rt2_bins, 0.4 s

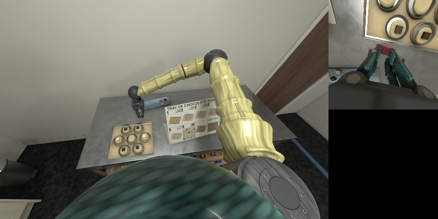R 688 -33 923, 1 0 -100, 30 95 1, 20. Base. Head -20 50. Camera 123 -27 1619, 60 -22 -77, -34 -94 0

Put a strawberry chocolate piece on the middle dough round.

0 62 191 120 128 127 143 213 128 128 128 128 128
